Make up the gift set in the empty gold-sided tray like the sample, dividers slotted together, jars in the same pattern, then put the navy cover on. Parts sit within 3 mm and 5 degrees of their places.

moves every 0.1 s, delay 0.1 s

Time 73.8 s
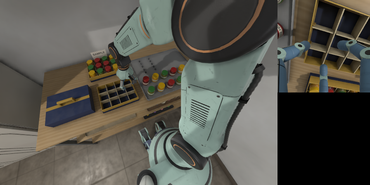C561 R485627338500600500400500490061t500462646i534519646m467519647e530513285

R520500510500518500500i499500500m501500500
R520500509500518500500
R520500509500518499500
R520500510500518499500
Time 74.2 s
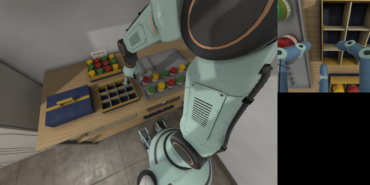C561 R493627342499600500402499518059t500463647i532519647m468519647e533513285

R520500510500518500500
R520500510500519500500
R520500510500519499500
R520501510500519499500
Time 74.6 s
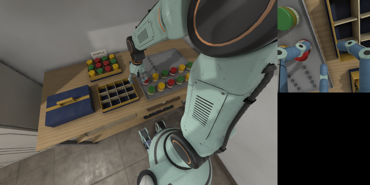C561 R502627346499600500410500544058t500463647i532519647m468519647e535512285

R520501510500518500500
R520500509501518500500
R520499509501518499500
R520500509500518499500
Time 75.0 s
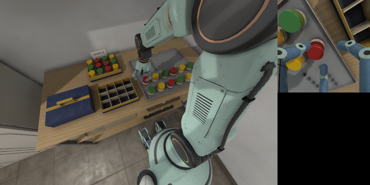C561 R511627351500600500427500568058t500463647i532519647m468519647e537512286

R520500510500519500500
R520500511500519500500
R520500510500518500500
R520500509500518500500
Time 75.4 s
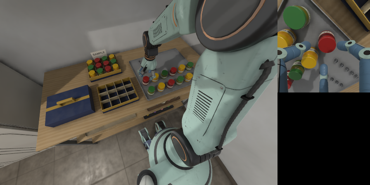C561 R520627355500600500448500586058t500463647i532519647m468519647e539513288

R520500509500518499500
R520501510500518499500
R520502510500518500500
R519506509500515500500
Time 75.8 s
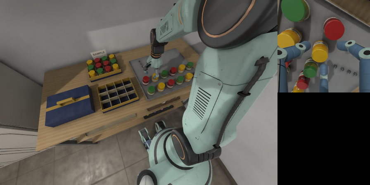C561 R529627359500600500473500596058t500463647i532519647m468519647e541514290

R516510507500510499500
R510508505500505499500
R504504502
R500501500501500500500
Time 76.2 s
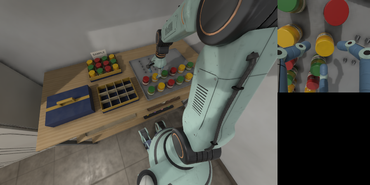C561 R535630362500600499489501599058t500463647i532519647m468519647e542515294

hold
hold
R500510501t500503500i497498500m503498500
R500520502t500505500i496497500m505497500
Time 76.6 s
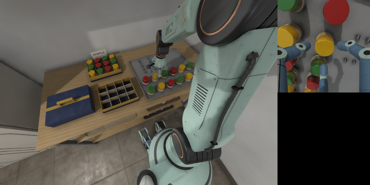C561 R535631362500600500490500599058t500463647i532519647m468519647e542515294

R500520502i496497500
R500513501t500505500i496497500m505497500
R500506500t500505500i495498500m505497500
Rt500505500i495498500m505497500
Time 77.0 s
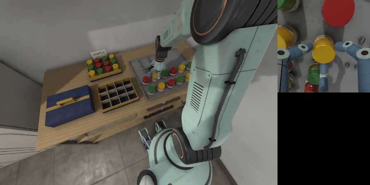C561 R536638362500600500490500599048t500468646i528516647m473516647e542518298

Rt500505500i495498500m501500500
Rt500503499i496498498m505497498
Rt500508497i488493495m512493495
Rt500513495i483490492m518489492
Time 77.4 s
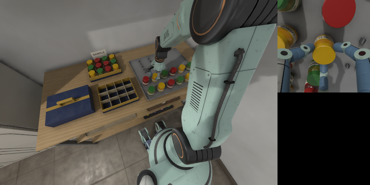C561 R536638363500600500489500599042t500472647i525515647m474515647e541518298

Rt500514494i482489491m519489491
R500497500t500514494i481489491m520489491
R500485500
R499470500
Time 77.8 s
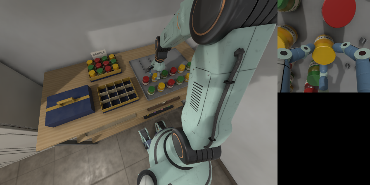C561 R536638363500600500489500599040t500473646i525514646m476514646e542518298

R495458498
R487455496
R471468492
R456483488
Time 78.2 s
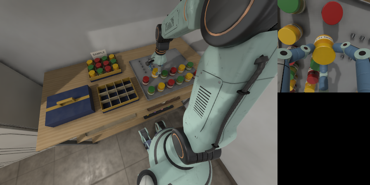C561 R533622362500600500489500599040t500473646i525514646m476514646e542513289

R448493486
R448498486
R447500485
R447501485
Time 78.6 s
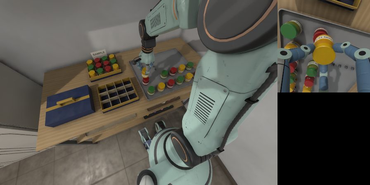C561 R512617356501600500489500599040t500473646i525514646m476514646e538512286

R447500486
R446500485
R448500485
R448500485
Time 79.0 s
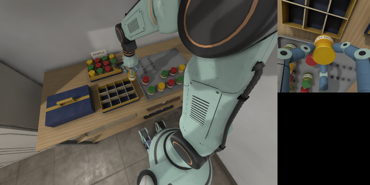C561 R492617351500600500490500599040t500473646i525514646m476514646e531514287

R446500485
R448500486
R448500486
R448500485
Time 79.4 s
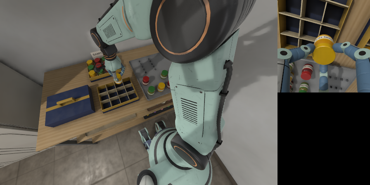C561 R466618344500600500490500599040t500473646i525514646m476514646e522518289

R450500485
R455502487
R463507490
R475511493
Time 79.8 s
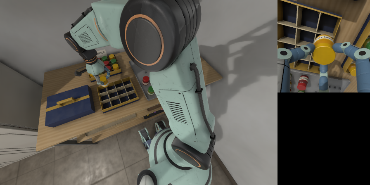C561 R444618338500600500490500599040t500473646i525514646m476514646e510524291

R488508497501500501500
R497502499
hold
hold
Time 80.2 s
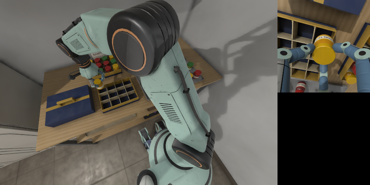C561 R437621336500600500490500599040t500473646i525514646m476514646e505528291

R500514500499500500500
R500528498
R500535498i481490492m520490491
R500532499
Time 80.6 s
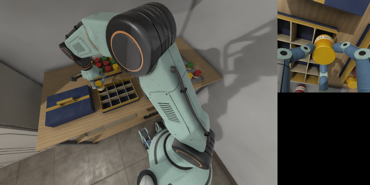C561 R437625336500600500490500599040t500473646i525514646m476514646e504529293

R500524500
R500515500
R500506500
hold
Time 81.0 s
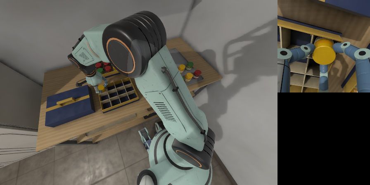C561 R437638336500600499490501599040t500473646i525514646m476514646e501533295

hold
R500500500500500499500t500510496i486492494m515492493
Rt500504499i495497499m505497499
R500500500t500499500i501501500m499501500
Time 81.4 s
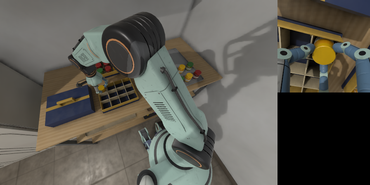C561 R437638336501600500490500599040t500472646i525514646m476514646e500533295

Rt500497500i503502500m497502500
Rt500495500i504503500m496503500
Rt500492500i506504500m493504500
Rm495503500
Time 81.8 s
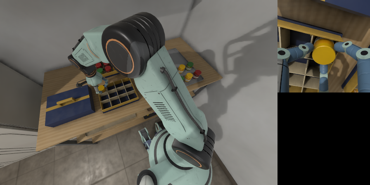C561 R437638336501600500490500599048t500468646i528516646m472516647e500533295

Rt500496500i503502500
R500498500
R501486500
R504474501
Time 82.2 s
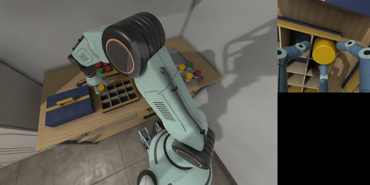C561 R438637336501600500490501599058t500463646i532519646m468519647e500533295

R519473505
R535479510
R545489512
R549497513
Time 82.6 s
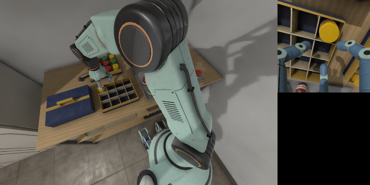C561 R448627338500600500490500599058t500463646i532519646m468519647e508526293

R551500514500500500500
R551500513
R552499513
R552500514
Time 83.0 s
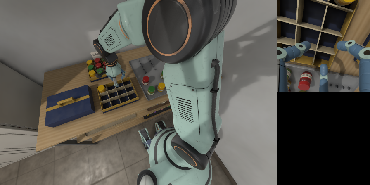C561 R470627344499600500490500599058t500463646i532519646m468519647e520520291

R551500513
R550500513
R551500513
R550500513
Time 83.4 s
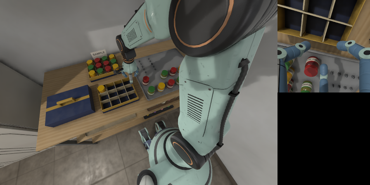C561 R493627349499600500489500599058t500463646i532519646m468519647e530515289

R548500513
R545502512
R534507509500500500500
R522512506
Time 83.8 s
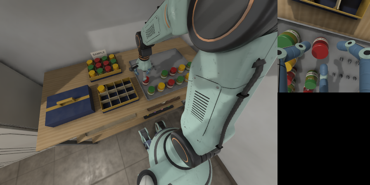C561 R511627354500600500489500599058t500463646i532519646m468519647e536514289

R511509503
hold
hold
hold
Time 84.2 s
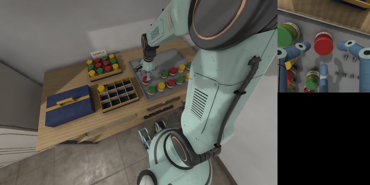C561 R517631356499600500489500599058t500463646i532519646m468519647e538514291

R499511500t500504500i496498500m504497500
R499521499
R500520499t500504500i496498500m504497500
R500512500t500504500i496498500m504498500
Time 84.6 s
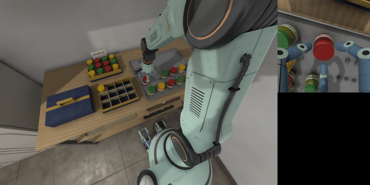C561 R517636355500600500490500599051t500466646i529517646m471516647e537516293

R500506500t500504500i496498500m504498500
Rt500504500i496497500m504498500
Rt500504500i496497500m504498500
Rt500499500i499499500m501499500
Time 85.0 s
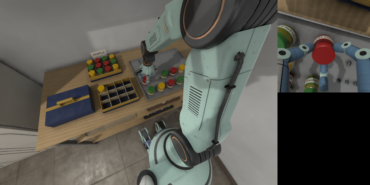C561 R517638355500600500490500599043t500470646i526515647m474515647e536517295

Rt500505498i492496497m508495497
Rt500511496i485492493m515491493
Rt500516494i481489491m519489491
R500497500
R500484500
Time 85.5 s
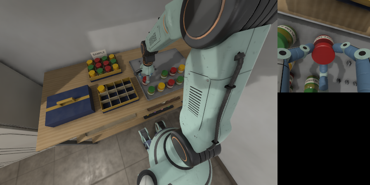C561 R517638355500600500490500599040t500471646i524514646m476513646e536517295

R499470500
R494458499
R486455497
R471468494
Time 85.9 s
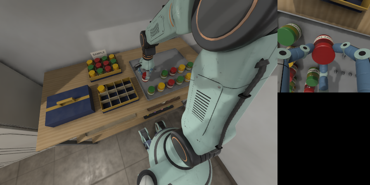C561 R515624355499600500489500599040t500471646i524514646m476513646e538513289

R456484490
R447494489
R446499488
R446500488
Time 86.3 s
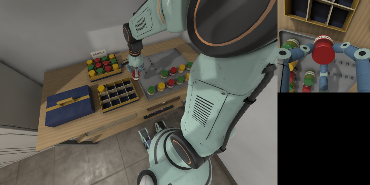C561 R496618351500600500489500599040t500471646i524514646m476513646e535512285

R446500488
R446500488
R446501488
R449501488
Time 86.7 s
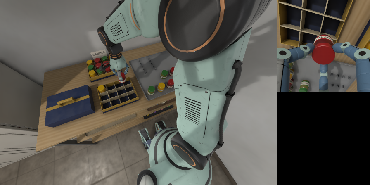C561 R472618346500600500490500599040t500471646i524514646m476513646e526516288

R453502489
R464506492
R474510494
R487507497
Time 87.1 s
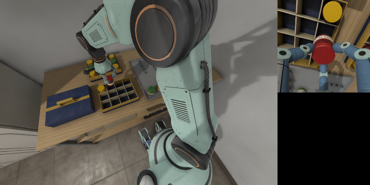C561 R454620342500600500490500599040t500471646i524514646m476513646e516522291

hold
hold
hold
R500514501499500500500
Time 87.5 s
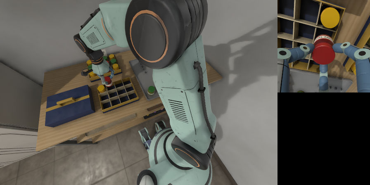C561 R452621341499600500490500599040t500471646i524514646m476513646e513523292

R500529501
R500536501
R500532500
R501524499
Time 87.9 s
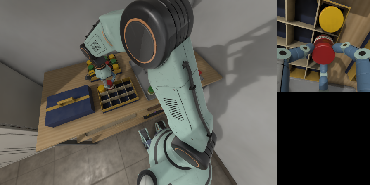C561 R452633342500600499490501599040t500471646i524514646m476513646e511526294

R501515499
R500507500
hold
hold
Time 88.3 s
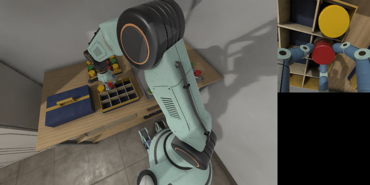C561 R452638342500600499490501599040t500471646i524514646m476513646e508529296

R500501500t500511496i487492494m513492494
Rt500504499i495497499m505497499
Rt500499500i501501500m499501500
Rt500497500i503502500m497502500
Rt500495500i504502500m496502500
Rt500493500i506504500m493504500
hold
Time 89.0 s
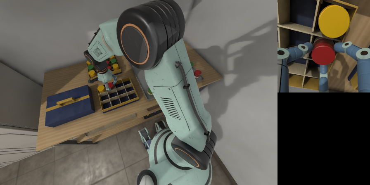C561 R452638342500600499490501599046t500468646i527516646m474515646e508529296

Rt500497500
R500497500i502501500
R501485500
R505472500
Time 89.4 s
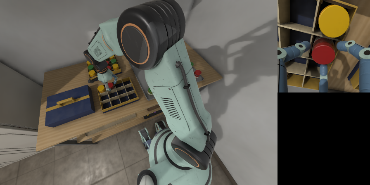C561 R452637342500600499490501599058t500463646i532519646m468518646e508529296

R521472498
R538479496
R550489495
R554497495
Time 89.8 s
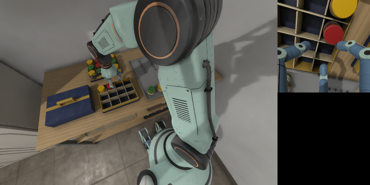C561 R463627340499600499490501599058t500463646i532519646m468518646e517521292

R555500495500500499500
R556500494
R555500494
R555500494
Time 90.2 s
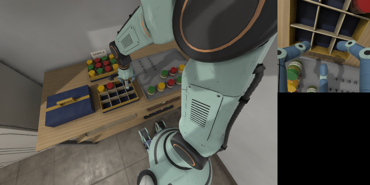C561 R487627338499600499489501599058t500463646i532519646m468518646e530513285

R554500495
R555500495
R553500494
R548502495
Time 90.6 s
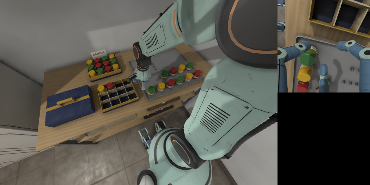C561 R508627335499600499490501599058t500463646i532519646m468518646e540509277

R538507496
R525511498
R512509499
hold
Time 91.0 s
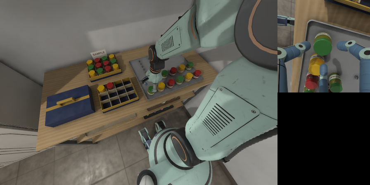C561 R525630333499600499489501599058t500463646i532519646m468518646e543507274

hold
hold
R500511501501500500500t500504500i496498500m504498500
R500521501
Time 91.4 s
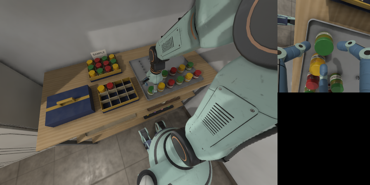C561 R525631333500600500489500599058t500463646i532519646m468518646e543507274

R500520500
R500512500t500504500i497498500m504498500
R500506500i497498500m504498500
Rt500504500i497498500
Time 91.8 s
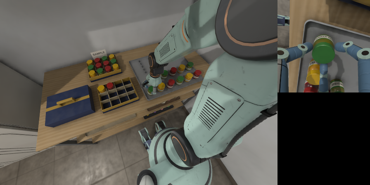C561 R526638333500600500489500599050t500467646i528517646m472516646e541509279

Rt500504500i497498500m504498500
Ri497498500m504498500
Rt500499500i500499500m500499500
Rt500505498i493495497m507495497
Rt500511496i485492494m514491494
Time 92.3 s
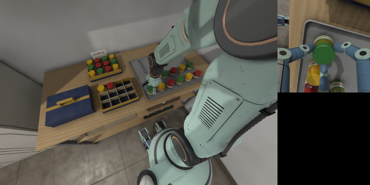C561 R526638333500600500489500599043t500470646i526515647m475515647e541509280

R500497500t500516494i481490491m519489491
R500486500i482490492m518490492
R499472500
R496461501t500514495
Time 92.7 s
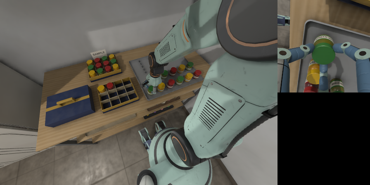C561 R526636333500600500489500599040t500472646i524514646m476514646e542509278

R490457502
R475467506
R459480510
R451492512
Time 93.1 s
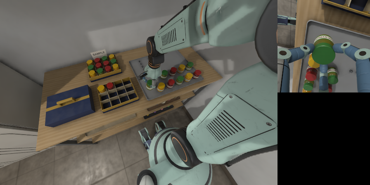C561 R520620335500600501489499599040t500472646i524514646m476514646e544506269

R449498511
R448500511
R449501511
R450501511
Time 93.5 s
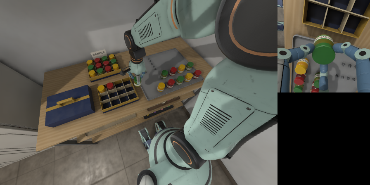C561 R498618340500600500489500599040t500472646i524514646m476514646e538509278

R450500511
R451501511
R456503510
R467507507
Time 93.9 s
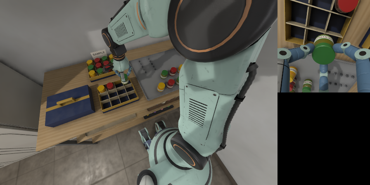C561 R477618345500600500489500599040t500472646i524514646m476514646e527515287

R477509505
R488507503
hold
Ri484489493
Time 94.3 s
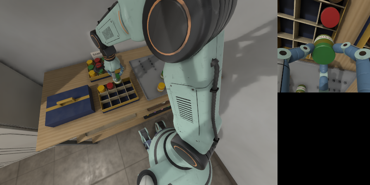C561 R466621347500600500489500599040t500472646i524514646m476514646e520520292

hold
R500502500
R500514500
R500526500499500499500
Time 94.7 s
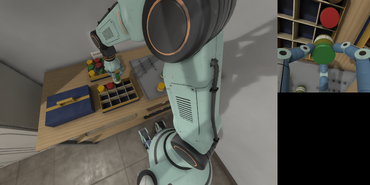C561 R466621347500600500489500599040t500472646i525514646m477514646e520520292

R500532500
R500533500
R501525499
R501516499
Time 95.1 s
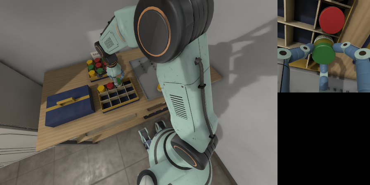C561 R466634347501600499489501599040t500472646i525514646m477514646e516524296

R500506500
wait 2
Rt500511497i487492495m512492495
Rt500504499i495497499m504497499
Rt500499500i501501500m499501500
